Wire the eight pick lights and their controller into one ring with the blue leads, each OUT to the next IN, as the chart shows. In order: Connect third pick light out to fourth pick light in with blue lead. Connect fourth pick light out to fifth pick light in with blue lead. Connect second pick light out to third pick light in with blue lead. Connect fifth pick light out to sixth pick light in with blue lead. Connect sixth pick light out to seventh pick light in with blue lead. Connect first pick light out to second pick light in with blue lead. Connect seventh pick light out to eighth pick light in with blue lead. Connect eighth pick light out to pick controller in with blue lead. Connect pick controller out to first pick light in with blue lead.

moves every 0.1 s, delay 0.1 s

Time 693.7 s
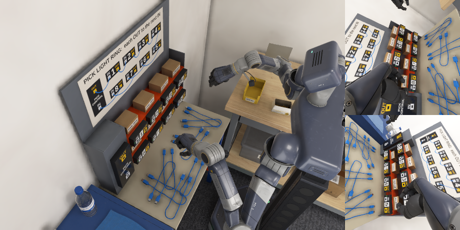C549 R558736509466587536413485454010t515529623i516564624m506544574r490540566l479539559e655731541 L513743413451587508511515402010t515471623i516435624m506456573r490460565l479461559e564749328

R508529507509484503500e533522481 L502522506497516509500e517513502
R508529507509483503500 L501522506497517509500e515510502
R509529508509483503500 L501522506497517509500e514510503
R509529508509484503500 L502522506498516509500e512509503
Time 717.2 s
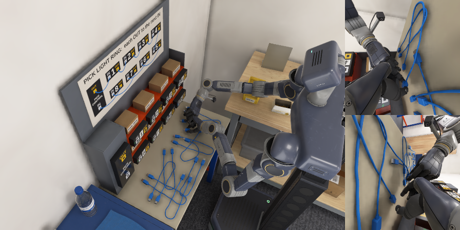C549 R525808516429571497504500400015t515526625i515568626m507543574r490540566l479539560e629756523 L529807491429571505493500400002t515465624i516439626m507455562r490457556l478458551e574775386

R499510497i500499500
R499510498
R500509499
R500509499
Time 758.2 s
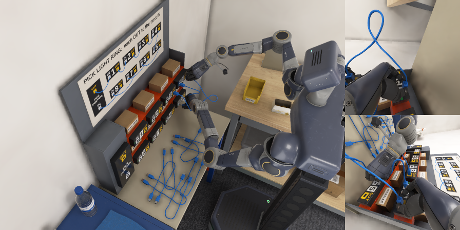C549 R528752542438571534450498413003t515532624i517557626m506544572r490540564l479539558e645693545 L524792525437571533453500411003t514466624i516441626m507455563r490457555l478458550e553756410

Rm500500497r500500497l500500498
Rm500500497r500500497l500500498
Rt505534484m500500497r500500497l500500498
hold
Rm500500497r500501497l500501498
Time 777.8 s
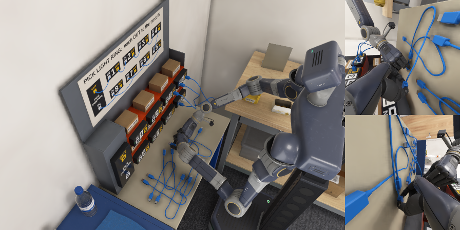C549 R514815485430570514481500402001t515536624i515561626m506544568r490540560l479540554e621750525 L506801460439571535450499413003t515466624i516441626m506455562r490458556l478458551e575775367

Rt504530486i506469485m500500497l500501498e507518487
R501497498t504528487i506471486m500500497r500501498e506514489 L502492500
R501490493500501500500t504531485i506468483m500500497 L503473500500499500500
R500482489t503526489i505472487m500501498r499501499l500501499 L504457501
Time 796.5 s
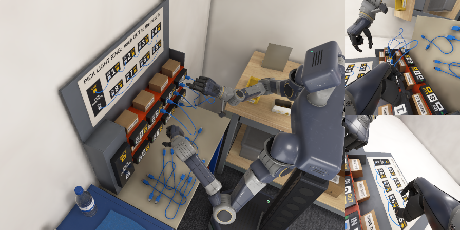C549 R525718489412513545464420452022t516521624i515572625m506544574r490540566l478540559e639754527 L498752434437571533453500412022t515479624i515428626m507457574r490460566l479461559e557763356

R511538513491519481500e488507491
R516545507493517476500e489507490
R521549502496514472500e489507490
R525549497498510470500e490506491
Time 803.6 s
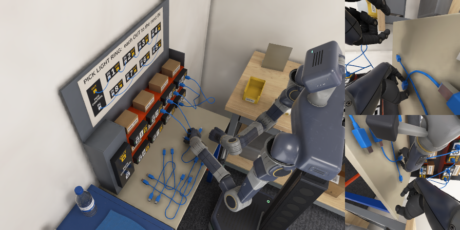C549 R570805476534571562412500548015t515526624i515568625m506544574r490540566l479539560e633778483 L527815481443570542441500420014t515474624i515434626m506457574r490460566l480461559e575776372

Li500499500
hold
Ll499500500
Lt500495500i500505500
hold
Lt501495500i501505500
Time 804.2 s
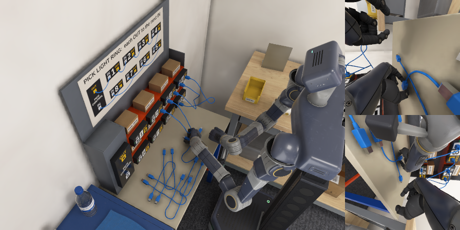C549 R570805476534571562412500548015t515526624i515568625m506544574r490540566l479539560e633778483 L527815481443570542441500420011t514472624i515434626m506457574r490460566l478461560e575776372

Lt501495500i501507500
Li501507500
Lt500495500i501508499
Lt500499500i501506499
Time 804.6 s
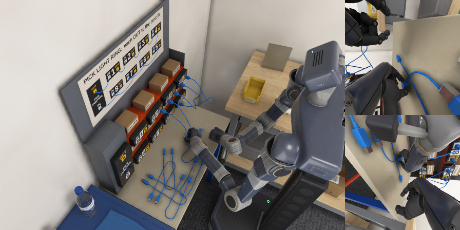C549 R570805476534571562412500548015t515526624i515568625m506544574r490540566l479539560e633778483 L528815481443570543440500420005t515467625i515438627m506457574r490460566l478461560e575776372

Lt501488496i503517494m500500498r500500498l501499499
Lt503475490i505529488m500500497r500500497l501500497
Lt505466483i508537480m500500497l501499497
L498498499m500500497r500500497
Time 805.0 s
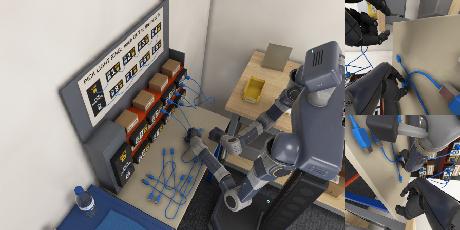C549 R570805476534571562412500548015t515526624i515568625m506544574r490540566l479539560e633778483 L527815481443570543440500420002t515465624i516440626m506456572r490460564l479461558e575776372

L495492497t504467484m500500497r500500497l501500497
R497500502 L490484495t504470486i507534483m500500497l500500498
R490501508 L485481492t502477491i505528488m500500497r500500497l500500498e488495495
R480503516 L480483489t502484495i504520493m500500497r500500497l500500498
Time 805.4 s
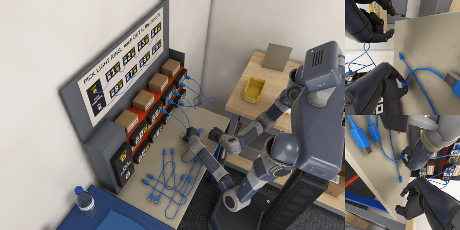C549 R568805477534571562412500548015t515526624i515568625m506544574r490540566l479539560e633777483 L524811480443570542440500420001t515464624i515440626m507456569r490460561l479460555e574776372

R471505523 L476487486500499500500m500500497l500499498
R465505528 L477491486i502521492m500500497r500499497l500499498
R464505529 L481494488m500500497l500499498
R469504525e479490511 L488497492
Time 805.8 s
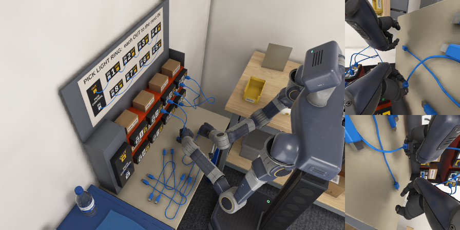C549 R555807488534571562412500548015t515526624i515568625m506544574r490540566l479539560e626775487 L514806474443570542441500419003t515466625i516441626m507456565r490460558l479460553e569773370

R477503519 L494498496499499500500
R486502512 Lm500499499r499499499l500499499
R495500505
hold
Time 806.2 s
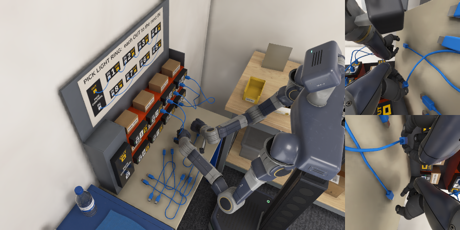C549 R546808495534571561412500548015t515526624i515568625m506544574r490540566l479539560e619772490 L511806472442571541442499419003t515467625i516441626m507456563r490459556l479460552e567773369

Lr500498499l500499499
hold
hold
hold
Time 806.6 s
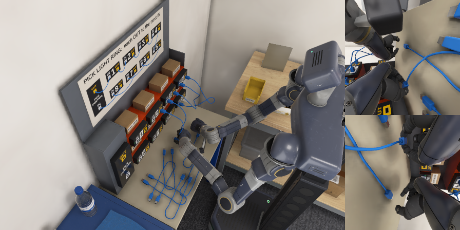C549 R546808495534571562412500548015t515526624i515568625m506544574r490540566l479539560e619772490 L512806472442571541442499419003t515467625i516441626m507455563r490457556l478459551e567773369

hold
hold
hold
hold
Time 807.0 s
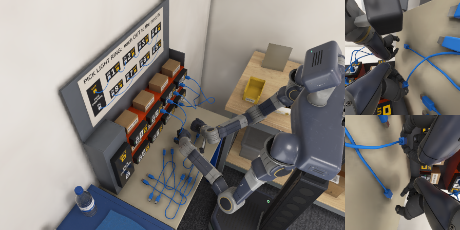C549 R546808495534571562412500548015t515526624i515568625m506544574r490540566l479539560e620772490 L512806472442571541442499419003t515467625i516441626m507455563r490457555l478459551e567773369

hold
hold
hold
hold
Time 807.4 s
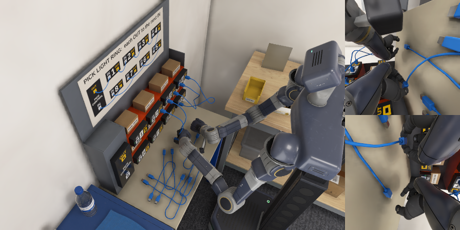C549 R546808495534571562412500548015t515526624i515568625m506544574r490540566l479539560e620772490 L512806472442571541442499419003t515467625i516441626m507455563r490457555l478459551e567773369

hold
hold
hold
R497500490501497500500 L501500494
R493500480501494500500 L500500488
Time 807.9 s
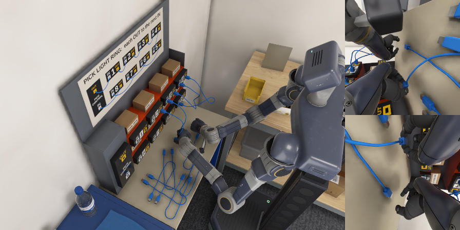C549 R546808495534571562412500548015t515526624i515568625m506544574r490540566l479539560e620772490 L512806472442571541442499419003t515467625i516441626m507455563r490457555l478459551e567773369

R492500476501493500500 L500499486
R493500479500494500500 L500499488501500500500
R496499488 L501500493
R500499497500499500500
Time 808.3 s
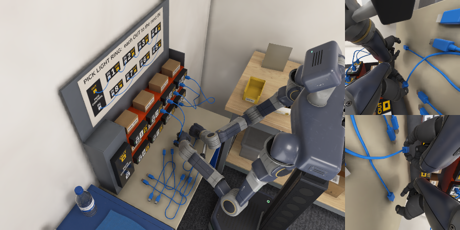C549 R542809486528570565408500540015t515526624i515568625m506544574r490540566l479539560e616771488 L511806467442570541442500419003t515467625i516441626m507455563r490457555l478459551e571774367

R501500500
hold
hold
R500503496500499501500t500502500i500498500
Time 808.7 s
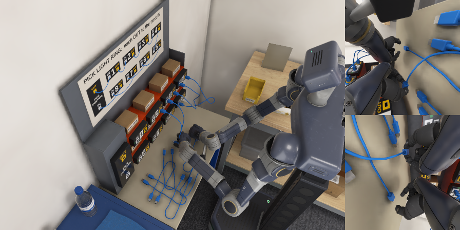C549 R541809485528570566408500539015t515526624i515568625m506544574r490540566l479539560e615770488 L511806467442571541442500419003t515467625i516441626m507455563r490457555l478459551e572774367

R499508492499497501500t500501500i500499500
R498510492i500499500
R499511495500498500500
R500511497
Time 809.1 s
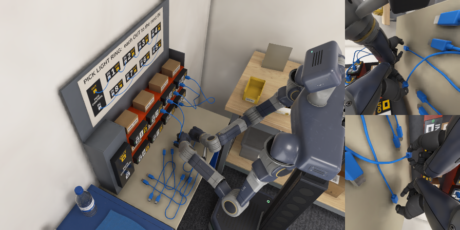C549 R541811483526571566407500537014t515527624i515567626m506543574r490540566l479539560e615771487 L511806467442570541442500419003t515467625i516441626m507455563r490457555l478459551e572774367

R501510499 L501499500
R501505500
hold
hold
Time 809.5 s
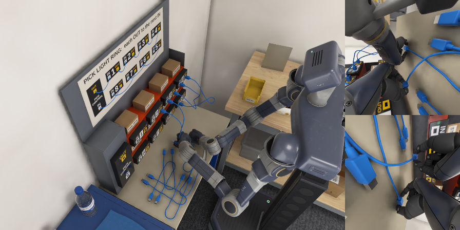C549 R540815482525571566406499535014t514527624i515567626m506543574r490540566l479539560e615771486 L511806467442570541442500419003t515467625i516441626m507455563r490457555l478459551e572774367

Rt501505500i500495500
hold
Rt501505500i501494500
Rt501505500i501493500
Rt501505500i501493500
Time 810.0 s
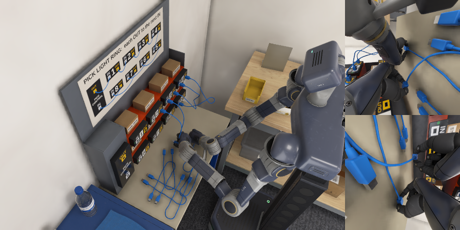C549 R540815482525571566406499535008t514531625i515564626m506543574r490540566l479539560e615771486 L511806467442570541442500419003t515467625i516441626m507455563r490457555l478459551e572774367

Rt501505500i501492499
Rt501506498i502491497
Rt502519493i504478491m500500498r500500498l500501498
Rt504531486i506468484m500500497r500500497l501500497 L501499500
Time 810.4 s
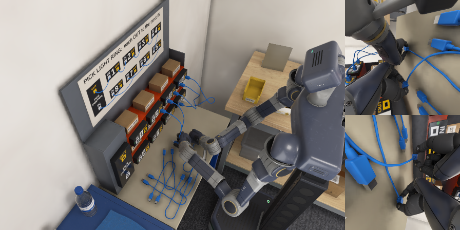C549 R540815482524571566406499535004t515533625i515560626m506543574r490540566l479539560e615771486 L511806467442570541442500419003t515467625i516441626m507455563r490457555l478459551e572774367

Rt505534483i507466481m500500497l501500497
R505498501i507465481m500500497r500500497l501500497
R511491502499502500500m500500497r500500497
R514485504t504530486i506468484m500500497r500500497l500500498
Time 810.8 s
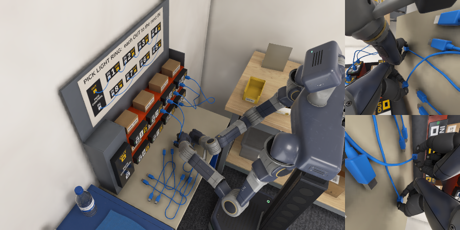C549 R541815482525571566406499535001t515535624i516559626m506544571r490540563l479539556e616771486 L511806467442571541442500419003t515467625i516441626m507455563r490457555l478459551e572774367

R512485506500500500500t502522491i504475489m500500497r500500497l500500498
R509488506500495499500t502515495i503482494m500500497l500500498
R507491506501488499500m500500497r500501497l500501498e522506509
R505493506501484500500m500500497l500501498e530508508
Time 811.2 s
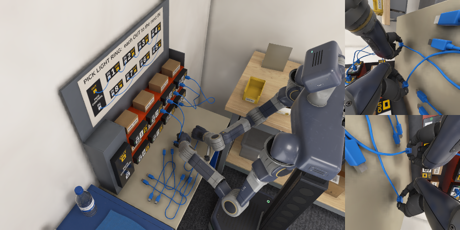C549 R545809484524571566406500534002t515535624i517559626m506544567r491540559l479539553e621773488 L511806467442570541442500419003t515467625i516441626m507455563r490457555l478459551e572774367

R505493507500482500500m500500497e536509503
R504493508500481500500m500501498r499501499l500501499
R504493509500481500500t503518494i502481492
R504494509500482500500m500501499r499501499l500501499e546509466 L504495502500498501500
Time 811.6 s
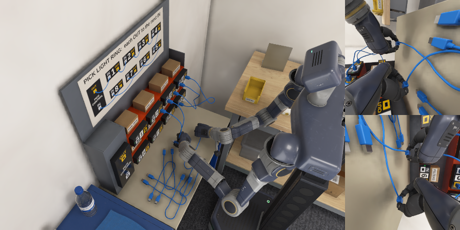C549 R546806488506571570400500508003t515534624i517559626m506544563r490541557l479541552e637777489 L511806467442570541442500419003t515467625i516441626m507455563r490457555l478459551e571774367

R503494509500482501500t504522492i502478490r500502499e544507438 L509487507499496501500
R503493510500482501500t504527489i503473488e534500424 L516481514499495500500
R505495513501482500500t505530487i502470485e522495440 L522479525500494500500
R506494519501482501500t507533485i500468482e511494466 L525480536500494500500
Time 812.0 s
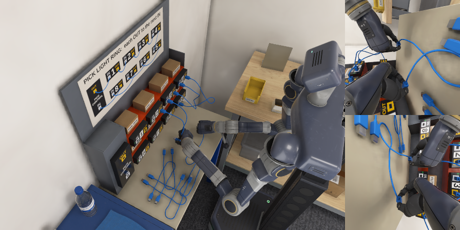C549 R547804491487572568402500480002t514534624i522558626m506545563r490543556l478542551e655779466 L515801470440571538446499416003t515467625i516441626m507455563r490457555l478459551e572775368

R509496524501481500500t510534484i505466481 L524485542500495500500
R510495530501481500500t509534483 L518489540501495500500
R512495533500481500500i506467482 L507490531t502478492i504523491
R513495534500481500500 L494490521t503475490i505526489
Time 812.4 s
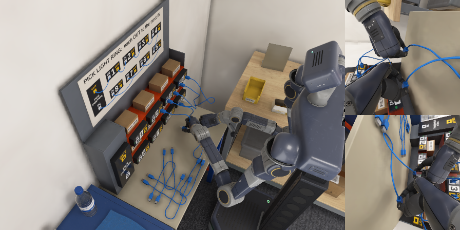C549 R549802501468571563411500455003t515534624i516558626m506545562r490543556l478542551e658778457 L524795486437570533453499412003t515467625i516441626m507455563r490457555l478459551e567773377

R512495535500480501500 L480493516
R512496535500480501500 L472496512t503482494i502520493
R512496536500481500500 L472498505t503480493i503521492
R512496535500481500500t502533484 L477498499i503522491
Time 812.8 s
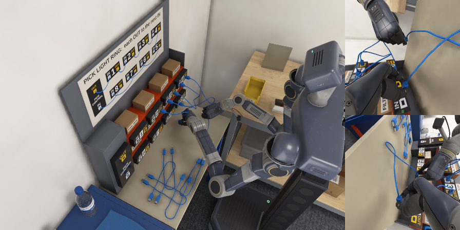C549 R554800516451571551427499431002t518535624i516558626m507545562r490543556l478542551e653779464 L516792494437570533454499411003t514466625i517441627m507455563r490457555l478459551e557767384

R510496531500481500500 L480499494t503481494i502521492
R505494528500484500500t501531486i507467483 L486499493
R499492526500489500500t500526489i506472487 L493499496
R491490523500494500500t499518494i504480492m500500499r500501499 L498499498
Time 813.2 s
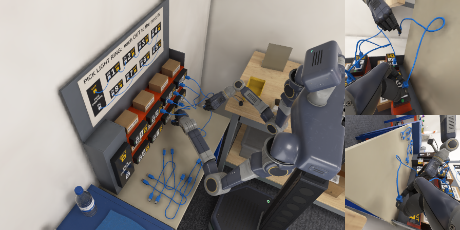C549 R557798530439571536448499414002t518534624i516558626m507545562r490543556l478542551e646779480 L508792493437570533453500412003t514467625i516442627m507455563r490457555l478459551e553765384

R479486521t498517495i503481493
R469485519t499517494
R467490516t500519493i502480492m500500501
R470495511t502523491i505476490e485488526
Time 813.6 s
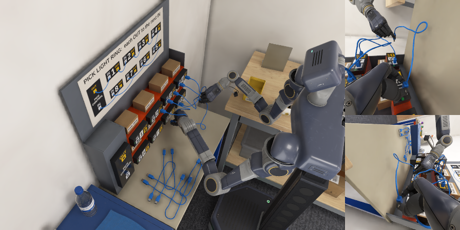C549 R548793540437571532453499412003t516533625i516559626m507545562r490544555l478542550e640776495 L507792493437570533453500412003t514467625i516442627m507455563r490457555l478459551e553764384

R474498504t502526490i505472488
R478499498501500500500t503529487i506469485
R481499493
R486499493t502522492i504477490m500500499
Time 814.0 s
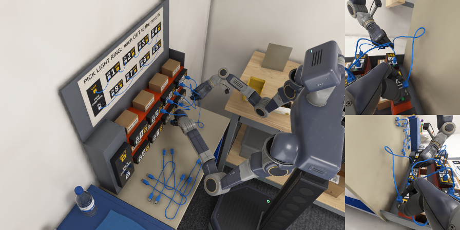C549 R536792543437571532453499412003t516534624i516558626m507545563r490544555l478542550e634771503 L507792493437570533453500412003t514467625i516442627m507455563r490457555l478459551e553764384

R493499496t501517495i503481493
R499499498t501518494
hold
hold
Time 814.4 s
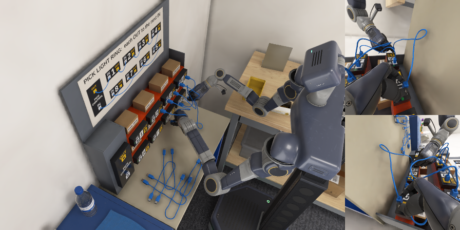C549 R532792541437571533453500412003t515533625i516558626m507545562r490544555l478542550e632771504 L507792493437570533453500412003t514467625i516442627m507455563r490457555l478459551e553764384

hold
hold
R500499498
hold
hold
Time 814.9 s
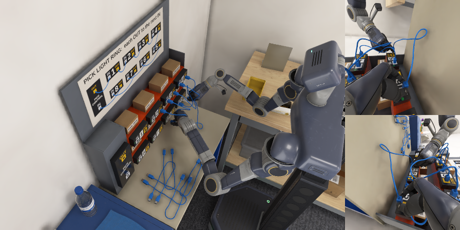C549 R532792541437571533453499412003t515534625i516559626m507545562r490544555l478542550e632771504 L507792493437570533453500412003t514467625i516442627m507455563r490457555l478459551e553764384

hold
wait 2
L500499499501500498500
L498499500503499497500
L497498500503499497500
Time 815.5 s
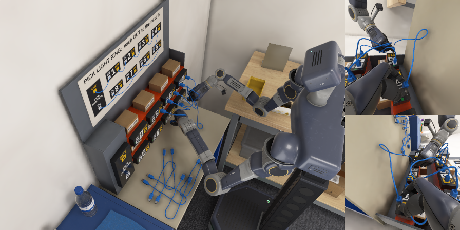C549 R532792541437571533453499412003t515534625i516559626m507545562r490544555l478542550e632771504 L507792493438571534454501411003t514467625i516442627m507455563r490457555l478459551e553764384

L498499500502499497500
L497499500501500499500
L497499501499502501500
L496498502496505502500
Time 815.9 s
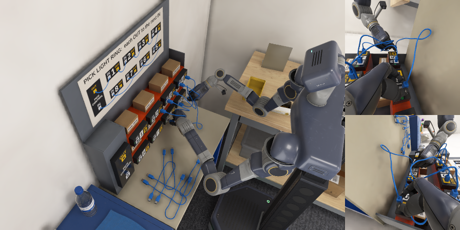C549 R532792541437571533453499412003t515534625i516559626m507545562r490544555l478542550e632771504 L505792494440572535454505411003t514467625i516442627m507455563r490457555l478459551e553764384

L495499502495506502500
L494499502496505503500
L492498502497504502500t501477492i504524490
L490498501498503501500t502473490i505527488
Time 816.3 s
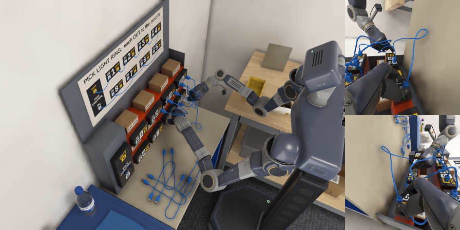C549 R532792541437571533453500412003t515534625i516559626m507545562r490544555l478542550e632771504 L503791495440572535447497415003t516467625i516442627m507455563r490457555l478458551e549761386

L490498501499502501500t502470487i505530485
L489499501t501467486i505533483
L489500500t502465483i507536480
L490499501t501464482i507538479
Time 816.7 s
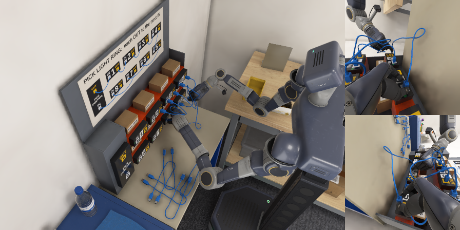C549 R533792541437570533453499412003t515534625i516559626m507545562r490544555l478542550e632771504 L502791496441572535445496417002t518466625i516441627m507455563r490457555l478458551e546758387

L492497502
L491498500
L491499499
L495500499502497501500
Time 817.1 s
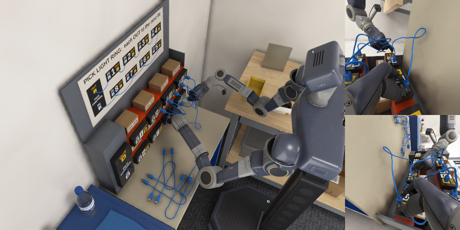C549 R532792541437571533453500412003t515534625i516559626m507545562r490544555l478542550e632771504 L501791496441573535445496417002t519465625i516441627m507455563r490457555l478458551e546757388

L499500499504494500500e504504495
L502500499505493498500
L505500498505494497500
L504500498504496498500
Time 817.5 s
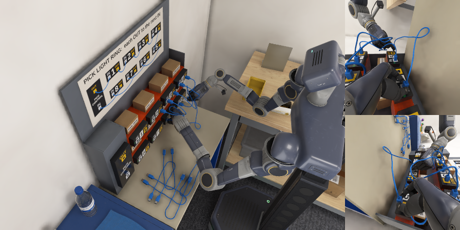C549 R532792541437571533453500412003t515534625i516559626m507545562r490544555l478542550e632770504 L502791496440572535451501413002t516465625i516441627m507455563r490457555l478458551e548759386

Lt503467485i507536481
Lt503470487i506533484
Lt502475491i505528488m500500499
Lt503472488i506531485
Lt504468486i507534483
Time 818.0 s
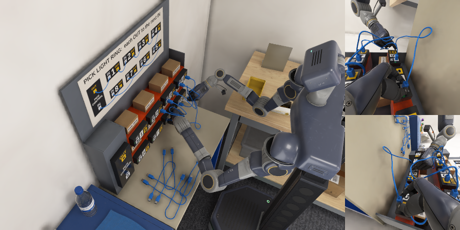C549 R532792541437571533453499412003t515534625i516559626m507545562r490544555l478542550e632771504 L502791496440572535453504412003t515466625i516442627m507455562r490457555l478458551e549761385

Lt505465483i508537480
R500498499499499500500 Lt502481494i504520493
R498496500497498501500 Lt500501500i501500500
R496496501498497502500 Lt500502500i499499500
R495497502500497500500 Lt499503500i498498500
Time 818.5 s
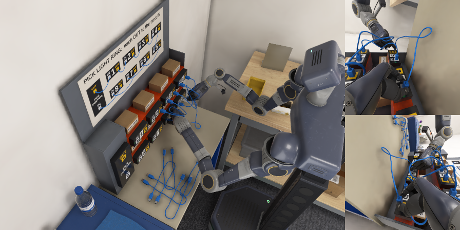C549 R531791541436571530455497411003t515534625i516559626m507545562r490544555l478542550e632770505 L502791496440572535453504412005t515467625i517440627m507455562r490457555l478458551e549761385

R495498502503496499500 Lt500503499i499497499
R495499502505495498500 Lt501506500i499492499m500500502r500501502l500501501
R495499503505494498500 Lt501512500i499487499m500501504r500502506l501502505
R494498504505495498500t501520493i503479491m500500501 L501499499t500508500i499490499m500501508r500501504l500501504
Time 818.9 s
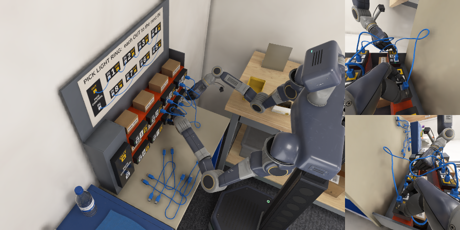C549 R529791543435571529461502408003t516534625i516559626m507545562r490544555l478542550e629767508 L503791496440572535453504412013t515473625i515435626m507455563r490458557l478459551e549761385

R493498505504497499500t501524491i504475489 Lr500503504l501502504
R493498506t501527489i505472487 Lm499500506r500501505l500501504
R493498507501500500500t501530487i506469485 Lm499500505l501501504
R493499508t501533485i505466482 Li500501500
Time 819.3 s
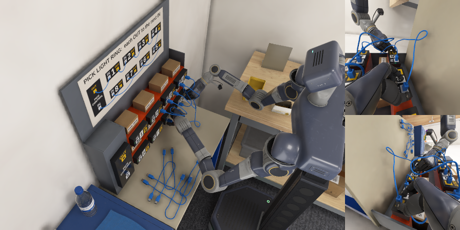C549 R528791544436571528466506406003t518534624i517559626m507545563r490544555l478542550e626765511 L503791495440572535453504412022t515479625i515427625m506456571r490460563l478461557e549761385

R492499508t501535483i506463480 Li500501500m500500502r500500502
R491497506
hold
R495498507
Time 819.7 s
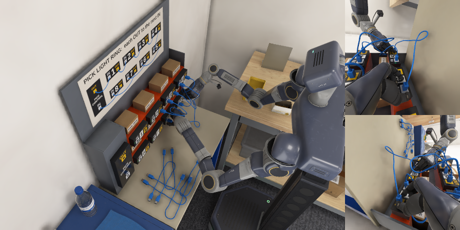C549 R526791544436572527466506406002t520536624i516559626m507545563r490544555l478542550e625763512 L503791495440572535453504412022t515479625i515427625m506457574r490460566l479461559e549761385

R497499506500502502500
R499499501499504503500
R501500498497506503500
R503500496495507503500
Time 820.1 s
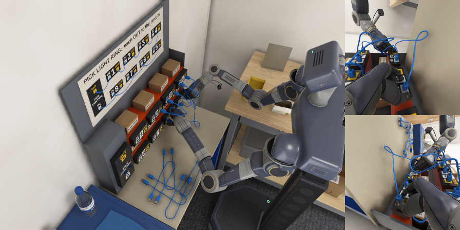C549 R527791544435571528463504407002t519536624i516559627m507545563r490544555l478542550e626764511 L503791495440572535453504412022t515479625i515427625m506457574r490460566l479461559e549761385

R504499496496505503500
R503499496498503501500t502532485i507465482
Rt503533484i507463481
R502499497500500500500t504535483i508462479
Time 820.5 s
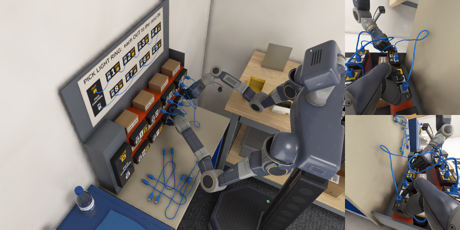C549 R527791544436571529457498410002t516535624i515559626m507545563r490544555l478542550e628767508 L502792496440572535453504412022t515479625i515427625m506457574r490460566l479461559e549761385

hold
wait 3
L501498498
hold
hold
